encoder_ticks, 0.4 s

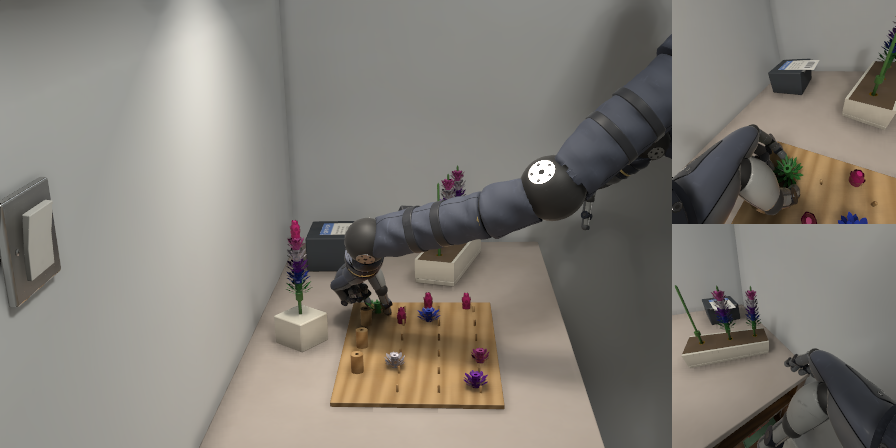R joints -33 18 -24 135 -29 -60 85, 335 -147 104, 34 37 -86, 78 -63 3, 96, tips 15 -12 123, 21 106 124, 4 106 125, -13 107 122, -28 104 102. L joints 44 26 -43 41 92 -55 -40, 620 212 26, -23 -36 -91, -85 53 0, 26, tips 15 -19 124, 15 -74 125, 6 -44 68, -10 -40 61, -21 -40 55. Torso joints 773. Camera 115 1601 652, 36 -88 -30, -93 -37 -5
1671,2250,1773,3588,1713,1362,3013,96,15,-12,123,21,106,124,4,106,125,-13,107,122,-28,104,102,2546,2338,1562,2509,3093,1425,1591,26,15,-19,124,15,-74,125,6,-44,68,-10,-40,61,-21,-40,55,773

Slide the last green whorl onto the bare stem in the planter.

1670,2250,1773,3588,1712,1363,3013,96,15,-12,123,21,106,124,4,106,125,-13,107,122,-28,104,102,2541,2370,1556,2590,3074,1417,1659,11,16,-30,122,17,-64,123,6,-44,64,-10,-41,58,-21,-41,52,773
